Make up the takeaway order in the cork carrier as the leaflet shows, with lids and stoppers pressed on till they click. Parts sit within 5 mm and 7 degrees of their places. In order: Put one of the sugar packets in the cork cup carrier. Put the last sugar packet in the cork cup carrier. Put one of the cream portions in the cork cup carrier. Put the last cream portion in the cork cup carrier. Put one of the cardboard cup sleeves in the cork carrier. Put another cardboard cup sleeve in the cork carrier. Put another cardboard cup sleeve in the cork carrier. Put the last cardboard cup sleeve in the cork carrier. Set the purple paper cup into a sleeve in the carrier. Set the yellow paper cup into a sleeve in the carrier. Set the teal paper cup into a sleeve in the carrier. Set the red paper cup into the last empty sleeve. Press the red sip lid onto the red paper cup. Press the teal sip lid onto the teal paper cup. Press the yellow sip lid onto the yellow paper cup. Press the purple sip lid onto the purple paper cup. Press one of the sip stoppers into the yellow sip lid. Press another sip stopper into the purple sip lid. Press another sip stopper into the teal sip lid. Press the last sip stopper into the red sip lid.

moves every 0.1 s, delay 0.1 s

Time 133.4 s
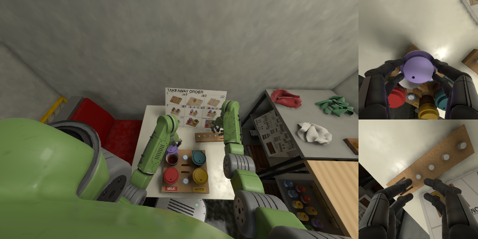C555 R572686357500600500416500554023t518480647i518519647m482520647r482480647e562624280 L491669318500600501582499557059t519536647i518462647m482461647r482540647e458629254

L505497469
L503499484499502500500
L501500494
hold
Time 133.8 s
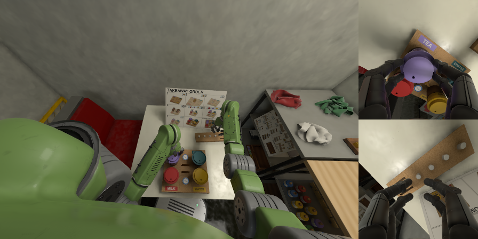C555 R572686357500600500416500554023t518480647i518519647m482520647r482480647e562623281 L493668308500600501585500553059t519536647i518462647m482461647r482540647e452628246

hold
L500506499
L500513499
L500514499
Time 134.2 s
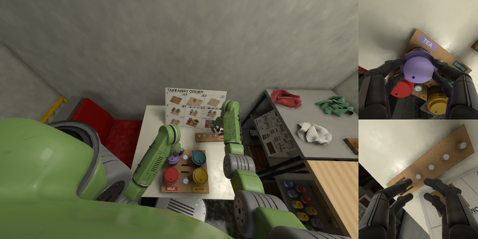C555 R572685357500600500416500554023t518480647i518519647m482520647r482480647e562624280 L493670307500600500585500553059t519536647i518462647m482461647r482540647e452629246

L500511499
L500508499
L500506499
L500506499
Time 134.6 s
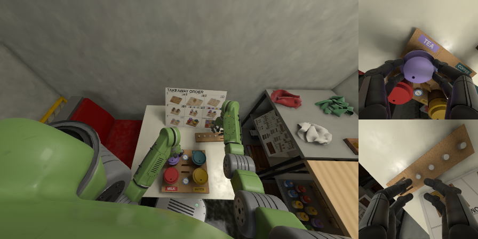C555 R572686357500600500416500554023t518480647i518519647m482520647r482480647e562624280 L493675308500600500585500553059t519536647i518462647m482461647r482540647e452631245

L500507499
L500507498
hold
hold
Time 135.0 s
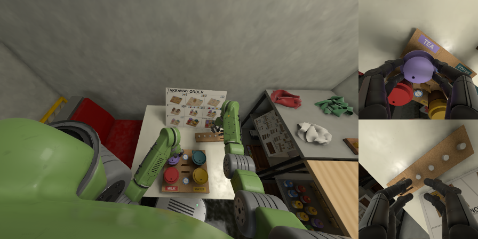C555 R572686357500600500416500554023t518480647i518519647m482520647r482480647e562624281 L493675308500600501585500553059t519536647i518462647m482460647r482540647e452632246

R500505500 L500504498t500489498i500519497m500520497r500480497
R499510499 L500501498t500497499i500509499m500511499r500489499
R499515499 Lt500505500i500498500m500499500r500500499
R500516499t500503500i500497500m500497500r500503500 Lt500508500i500494500m500496500r500504500
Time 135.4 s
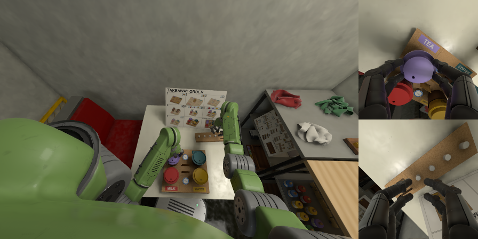C555 R572688357500600500416500554023t518480647i518519647m482520647r482480647e562624281 L493675308500600500585500553059t519536647i518462647m482460647r482540647e452631246

R500513499t500505500i500495500m500495500r500505500 L500499498t500509500m500495500
R500509499t500505500i500495500m500495500r500505500 L500496499i500493500m500495500r500505500
R500504499t500505500i500495500m500495500r500505500 L501487504t500502500i500497500
Rt500505500i500495500m500495500r500505500 L502480511500501500500t500497500i500503500m500503500r500497500
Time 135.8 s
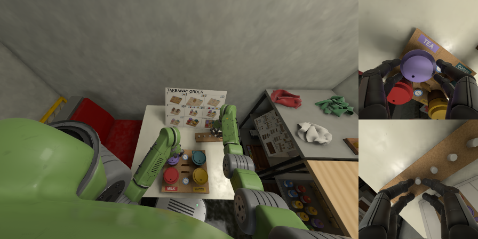C555 R572694357500600500416500554014t518485647i518515647m482516647r482485647e562624281 L493674308500600500585500552074t519545646i518456647m482456647r482544647e452631245

Rt500505500i500495500m500495500r500505500 L504480522t500491500i500510500m500510500r500490500
Rt500500499i500499500m500495500r500505500 L506486532500502500500t500488500i500512500m500512500r500488500
Rt500499499i500500499m500495500r500505500e500501500 L507491537500503500500t500488500i500512500m500512500r500488500e520490530
Rm500495500r500505500 L506494538500503500500t500488500i500512500m500512500r500488500
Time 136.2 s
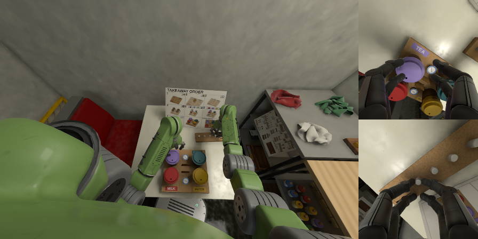C555 R572694357500600500416500554011t518487647i518514647m482510647r482490647e562625281 L495667319500600500586500551055t519535647i518464647m482465647r482535647e457628253

Rm500495500r500505500 L506495537501503500500t500488500i500512500m500512500r500488500
Rt500505498i500491497m500494497r500506497 L506496536501503499500t500498500i500502500m500502500r500498500
Rt500510496i500484494m500487493r500513493 L507496537501503499500t500495499i500508498m500508498r500492498
Rt500514494i500478490m500482489r500518489 L506496536501503500500t500498500i500503500m500503500r500498500
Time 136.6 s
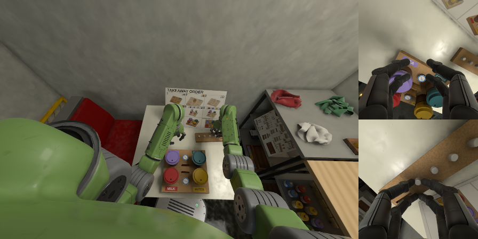C555 R572694357500600500416500554009t518487646i518512646m482506647r482494647e562625280 L498666334500600499588500547035t519525647i518474647m482475647r482525647e464625266

Rt500514494i500480491 L505496531501503500500t500495500i500505500m500505500r500496500
Rm500483491 L504497523t500499500i500501500m500501500r500499500
L502498512t500494498i500509497m500509497r500491497
L501499503t500499500i500501500m500501500r500499500
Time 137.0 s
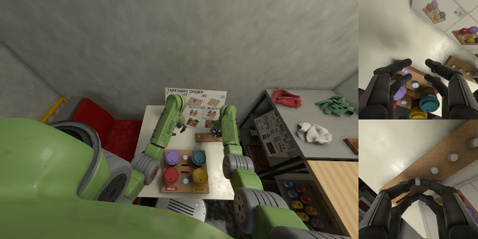C555 R572694356500600500416500554007t518488646i518511646m482505645r482495645e562625280 L499664346500600499590500544027t519521646i518479646m482479646r482522646e469623278

Lt500497499i500504499m500504499r500496499
Lt500493498i500509497m500509497r500491497
Lt499500500i500501500m500501500r500499500
Lt500503502i500496502m500496502r500504502
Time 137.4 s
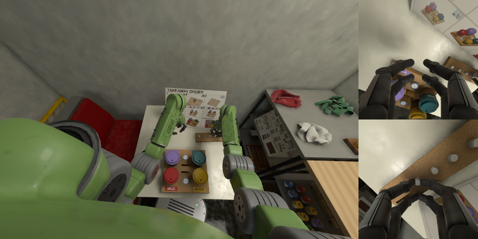C555 R572694357500600500416500554007t518488646i518511646m482505645r482495645e562625280 L500664347500600500590500544013t519515644i518486644m482487644r482514644e470623279

R499493498 Lt500505502r500507503
R498481495
R492472484
R483471465
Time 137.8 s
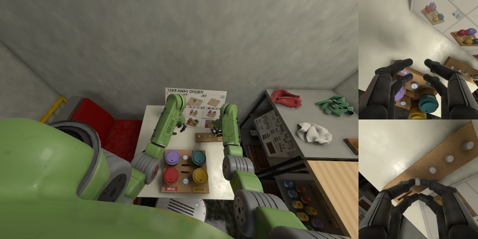C555 R571689355500600500416500554007t518488646i518511646m482505645r482495645e561626279 L500664347500600500590500544023t519520646i518481647m482481647r482520646e470623278

R476473451
R472477444
R471480443
R471482443
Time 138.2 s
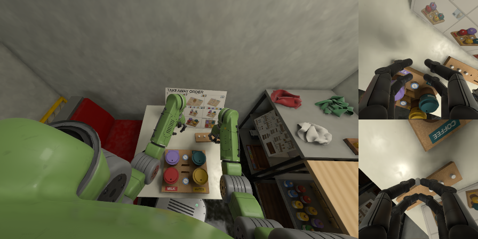C555 R562678335500600501416500554007t518488646i518511646m482505645r482495645e557632262 L500664347500600500590500544024t519520646i518480647m482481647r482520646e470623279

R472482443
R472483443
R471483442
R471482442
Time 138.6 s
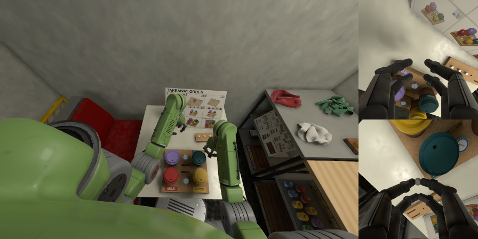C555 R550671312500600501416500554007t518488646i518511646m482505645r482495645e554634241 L500664347500600500590500544024t519520646i518480647m482481647r482520646e470623279

R471482443
R472483444
R476486452
R482489463
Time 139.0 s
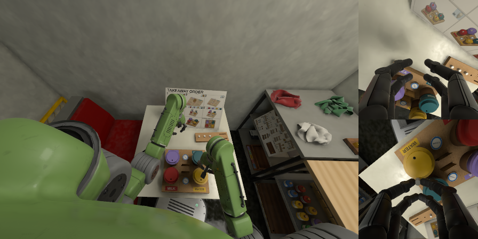C555 R539663289501600501416500554007t518488646i518511646m482505645r482495645e556630221 L500664347500600500590500544024t519520646i518480647m482481647r482520646e470623280

R489493477
R495497490
Re503486494
Re502488495
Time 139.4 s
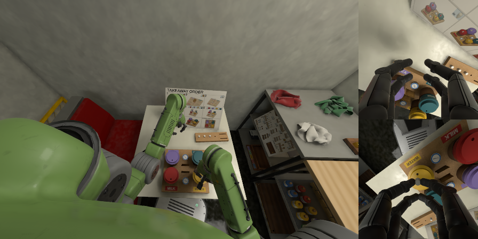C555 R535661281500600500416500554007t518488646i518511646m482505645r482495645e560626214 L500664347500600500590500544024t519520646i518480647m482481647r482520646e470623280

hold
hold
hold
R499500498
Re503489494
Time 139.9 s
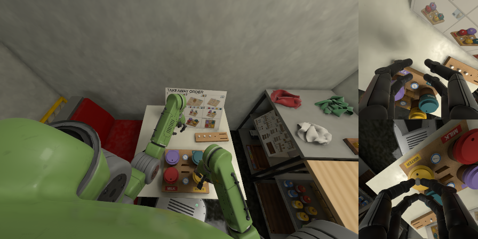C555 R535661281500600500416500554007t518488646i518511646m482505645r482495645e560626214 L500664347500600500590500544024t519520646i518480647m482481647r482520646e470623280

R499499498
hold
hold
R501509499
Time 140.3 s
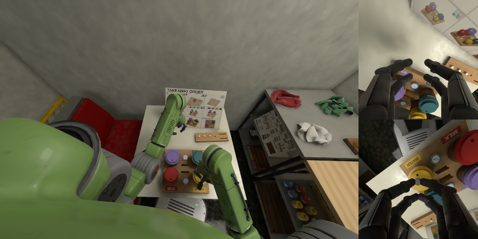C555 R534661281500600500416500554007t518488646i518511646m482505645r482495645e560626214 L500664347500600500590500544024t519520646i518480647m482481647r482520646e470623280

R502518499e501509496
R502519499e501507495
R500515499e501505496 Le500500500
R499510499e501503497
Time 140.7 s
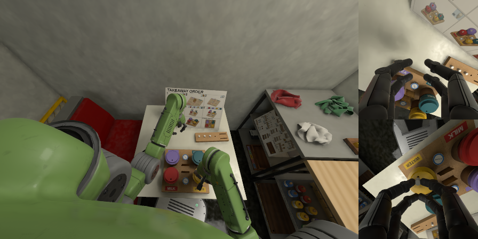C555 R535667281500600500416500554007t518488646i518511646m482505645r482495645e560628213 L500664347500600500590500544024t519520646i518480647m482481647r482520646e470623280

R499506499
R500504499
R500503499
hold
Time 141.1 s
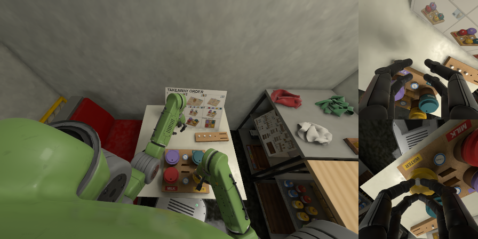C555 R535669281500600500416500554007t518488646i518511646m482505645r482495645e561629212 L500664347500600500590500544024t519520646i518480647m482481647r482520646e470622280

hold
R500500499
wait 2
R499502499
R499504499
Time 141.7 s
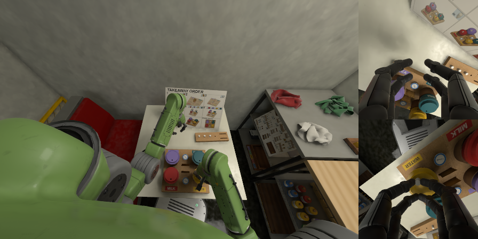C555 R535670281500600500416500554007t518488646i518511646m482505645r482495645e561630212 L500664347500600500590500544024t519520646i518480647m482481647r482520646e470622280

R500505500
R500504499
R500502499
hold
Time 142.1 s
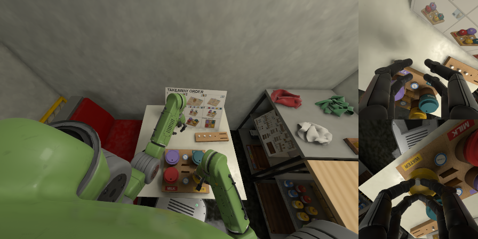C555 R535672281500600500416500554007t518488646i518511646m482505645r482495645e561631212 L500664347500600500590500544024t519520646i518480647m482481647r482520646e470622280

hold
Rt500510496i500486494m500487494r500513494
R500500499t500503498i500495498m500496498r500504498
Rt500499500i500501500m500501500r500499500
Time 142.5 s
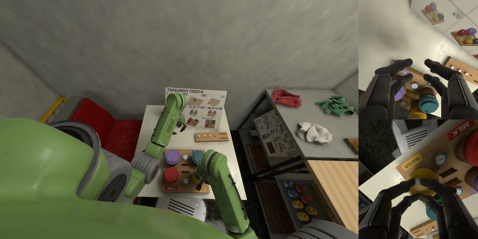C555 R535672281500600500416500554007t518488646i518511646m482506646r482495645e561631212 L500664347500600500590500544024t519520646i518480647m482481647r482520646e470622280

Rt500499500i500501500m500501500r500499500
R500498499t500498500i500502500m500502500r500498500
R500494499t500498500i500502500m500502500r500498500
R503487501t500495500i500504500m500506500r500494500
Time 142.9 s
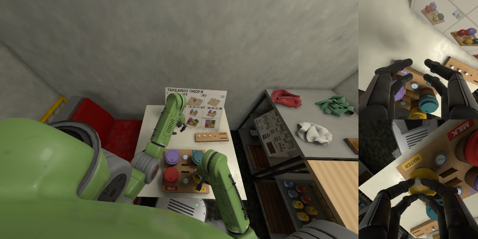C555 R535671281500600500416500554012t518486646i518514646m482508646r482492646e561630212 L500664347500600500590500544024t519520646i518480647m482481647r482520646e470622280

R509481505t500497500i500502500m500507500r500493500 L501500499
R523482517t500495500i500505500m500510500r500490500 L510505499
R537487527t500498501m500508501r500492501 L521510499
R546493533 L534517500
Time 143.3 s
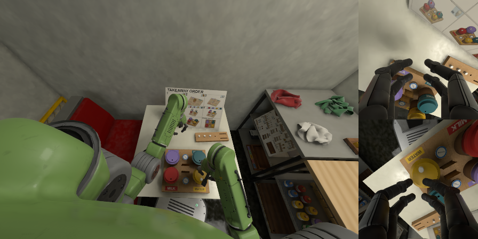C555 R542664286500600500416500554021t518481646i518518646m482516646r482484646e559627214 L503665347500600500590500544024t519520646i518480647m482481647r482520646e471623280

R549497535e491491529 L544522500
R550500536e497492533 L550525500e511505506
R549500536r500499500 L552526499
R549500536 L551525499
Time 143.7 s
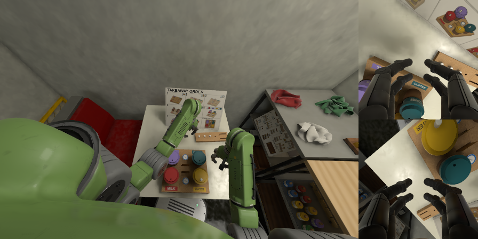C555 R562664300499600499416500554023t518480647i518520646m482519647r482481647e554623225 L521675347500600500590501544024t519520646i518480647m482481647r482520646e477626284

R549500535 L547523499
R548500534 L536518499
R544499532 L525512499
R535499525e510497521 L512505499e507505503
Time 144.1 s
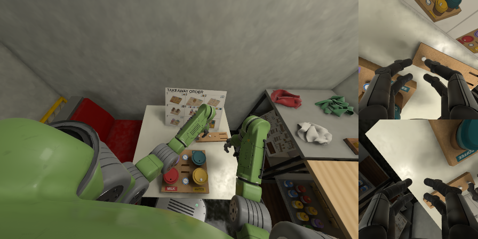C555 R582665315499600499416500554023t518480647i518520646m482519647r482480647e559622243 L538685347499600499590501544024t519520646i518480647m482481647r482520646e487626289

R523499517e511496520 Le502504501
R511499509
hold
L499500499
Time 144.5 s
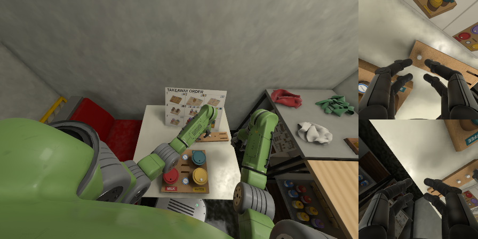C555 R590664322500600499416500554023t518480647i518520646m482519647r482480647e564620252 L540685347500600500590500544024t519520646i518480647m482481647r482520646e489626290

R499499499
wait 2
L499499500
R499499500 L498499500
hold
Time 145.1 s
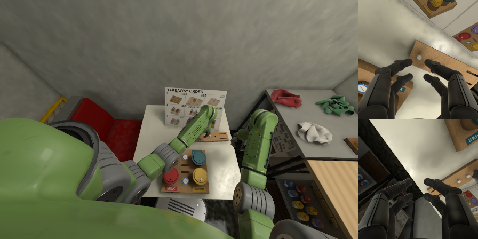C555 R590664322500600500416500554023t518480647i518520646m482519647r482480647e563620252 L541685347500600500590500544024t519520646i518480647m482481647r482520646e489626290

hold
hold
R506499503 L501505500
R512499506 L502510501
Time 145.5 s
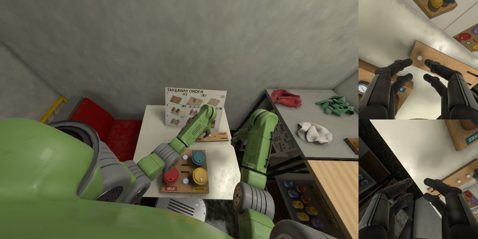C555 R591664322500600500416500554023t518480647i518520646m482519647r482480647e564620252 L540685347500600500590500544024t519520646i518480647m482481647r482520646e489626290

R515499507 L501515501
R513500505 L500517500t500498500i500503500m500503500r500498500
R508500503 L499514499t500496500i500505500m500505500r500495500
L499509499t500496500i500505500m500505500
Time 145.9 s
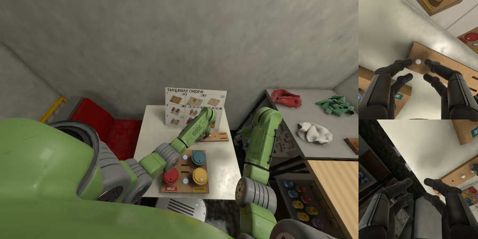C555 R596664325500600500416500554023t518480647i518520646m482519647r482480647e566619256 L541692348500600499590500544022t519519646i518481647m482482647r482519646e489627291

L499504499t500496500i500505500m500505500r500495500
Lt500496500i500505500m500505500r500495500
Lt500496500i500505500m500505500r500495500
R499499499 Lt500496500i500505500m500505500r500495500
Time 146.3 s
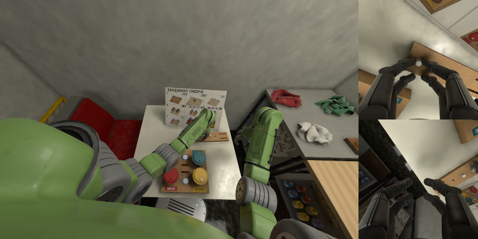C555 R597664325500600500416500554023t518480647i518520646m482519647r482480647e567619256 L541693348500600500590500544011t519514646i518487647m482487647r482513647e489628291

Lt500501500i500501500m500505500r500495500
Lt500501500i500500499m500505500r500495500
Lm500505500r500495500
Lt500497499i500505498m500503499r500498499
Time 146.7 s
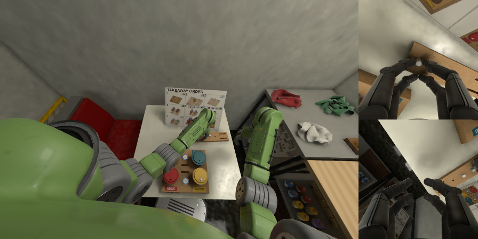C555 R597664325500600500416500554023t518480647i518520646m482519647r482480647e567619256 L541693348500600500590500544011t519514647i518487647m482493647r482508647e489628291

Lt500493497i500512496m500508495r500492496
Lt500492497m500508495
L499497499m500508496
L498487497r500492496
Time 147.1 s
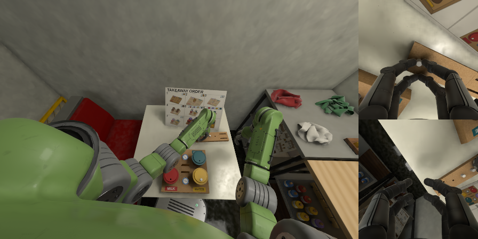C555 R597664325500600500416500554023t518480647i518520646m482519647r482480647e567619256 L541693348500600500590500544008t519513646i518489646m482494646r482506646e489628291

L494477494500499500500i500511496m500508496
L482471482500496500500t500492497i500512495m500510496r500491496
L470470469500493500500t500490496i500514494m500512494r500489495
L462472460500491501500t500489496i500516493m500513494r500487494
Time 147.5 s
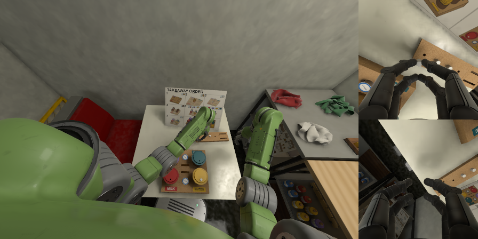C555 R597664325500600500416500554023t518480647i518520646m482519647r482480647e566619256 L536684343501600500588499547008t519513646i518489646m482495646r482506646e485628287

L458475457499490501500t500488495i500518492m500515492r500485493
L457477456499490501500t500487494i500519490m500517491r500484491
L458479457499490501500t500486494i500520490r500483491
L459479457498490501500
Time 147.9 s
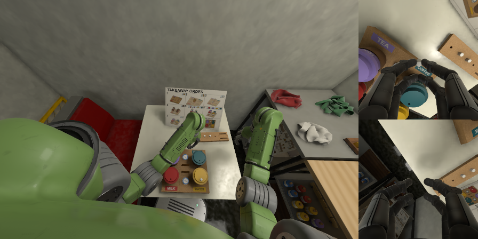C555 R597664325500600500416500554023t518480647i518520646m482519647r482480647e567619256 L520673326501600502581498559007t519513646i518490646m482495645r482506645e471630271

L458479456498490501500
L459479457499490501500
L461481459499490502500
L469485467498492502500
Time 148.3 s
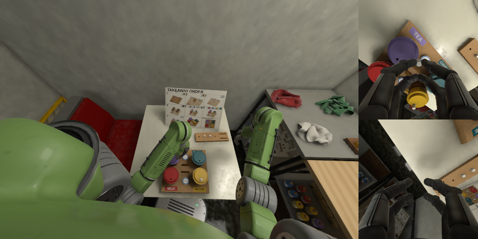C555 R597664325500600500416500554023t518480647i518520646m482519647r482480647e567619257 L503664308502600501571498570007t519512646i518490646m482495645r482506645e456626254

L479490478498495501500
L489495489499497501500
hold
L499500498
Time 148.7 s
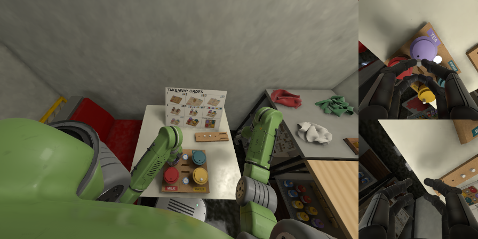C555 R597664325500600500416500554023t518480647i518520646m482519647r482480647e567619257 L496660300501600501566499575007t519512646i518490646m482495645r482506645e448622245

hold
L499501498
L500509498
L501517498
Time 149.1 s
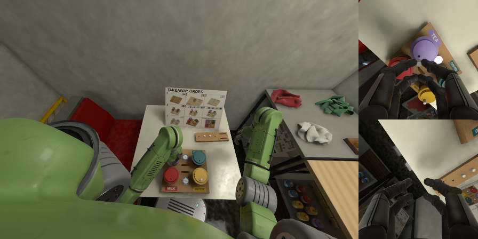C555 R597664325500600500416500554023t518480647i518520646m482519647r482480647e567619257 L495661300500600500566500575007t519512646i518490646m482495645r482506645e448622244

L501519498
L500515499
L500510499
L499506499
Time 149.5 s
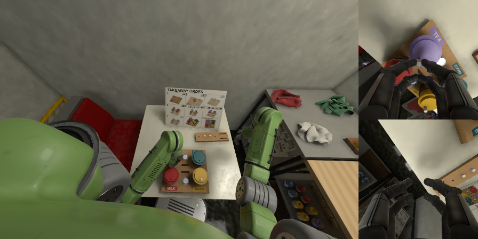C555 R597664325500600500416500554023t518480647i518520646m482519647r482480647e567619257 L496668300500600500566500575007t519512646i518490646m482495645r482506645e447627244

L499504498
L499504499
hold
hold
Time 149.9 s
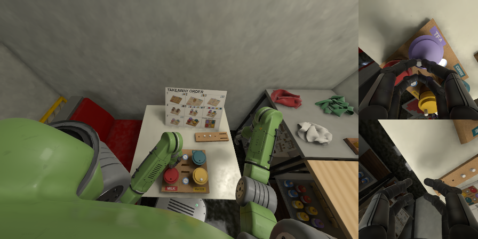C555 R597664325500600500416500554023t518480647i518520646m482519647r482480647e567619257 L496670300500600500566500575007t519512646i518490646m482495645r482506645e447628244

hold
L500502499
L500504499
L499505499
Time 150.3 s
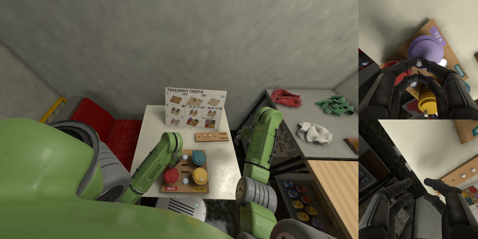C555 R597664325500600500416500554023t518480647i518520646m482519647r482480647e567619257 L496671300500600500566500575007t519512646i518490646m482495645r482506645e447628244

L499504499
hold
hold
R491505508 Lt500490496i500515494m500513494r500487494
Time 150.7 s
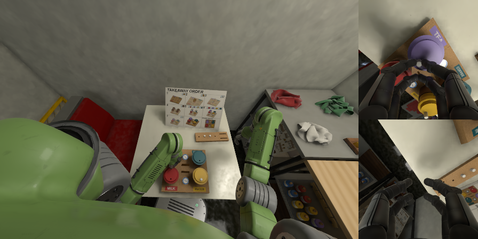C555 R597664325500600500416500554023t518480647i518520646m482519647r482480647e567619257 L496672300500600500566500575007t519512646i518490646m482495645r482506645e447629244

R480511517 L499501499t500497499i500505498m500505498r500496498
R469517527 L499501499t500501500i500499500m500499500r500501500
R462521533 Lt500501500i500499500m500499500r500501500
R457524537 L499499499t500502500i500498500m500498500r500501500
